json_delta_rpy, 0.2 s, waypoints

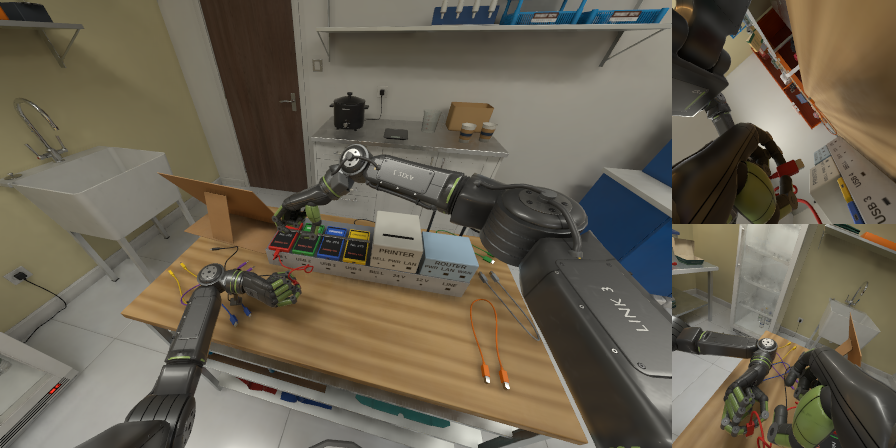R 494 130 269, -30 19 -94, 16 98 15, 14, tips 17 26 106, 17 68 108, 6 43 74, -10 40 66, -22 39 59. L 478 132 121, 56 -83 -2, 83 56 1, 4, tips 18 -33 106, 19 -59 108, 7 -45 63, -10 -42 56, -22 -42 51. Base. Head 4 39. Camera 110 7 628, 77 5 -63, 7 -100 0

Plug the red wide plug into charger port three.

{"right": {"position": {"x": 0.6, "y": -0.3, "z": 2.2}, "thumb": {"thumb_x": 0.3, "thumb_y": -0.5, "thumb_z": -0.5}, "index": {"index_x": -0.2, "index_y": -0.3, "index_z": 0.2}, "middle": {"middle_x": 0.0, "middle_y": 0.1, "middle_z": 0.2}, "ring": {"ring_x": -0.1, "ring_y": 0.0, "ring_z": -0.1}, "little": {"little_x": 0.4, "little_y": 0.2, "little_z": -0.8}}, "left": {"position": {"x": 0.0, "y": 0.0, "z": -0.1}, "grip": 0.00, "thumb": {"thumb_x": 0.6, "thumb_y": -5.8, "thumb_z": -2.7}, "index": {"index_x": 1.6, "index_y": 7.8, "index_z": -4.2}, "middle": {"middle_x": 0.0, "middle_y": 0.8, "middle_z": 0.5}, "ring": {"ring_x": -0.5, "ring_y": 0.5, "ring_z": 0.6}, "little": {"little_x": 0.4, "little_y": 0.0, "little_z": -0.1}}, "base": {"forward": 0.0, "left": 0.1, "turn_left": 0.0}}
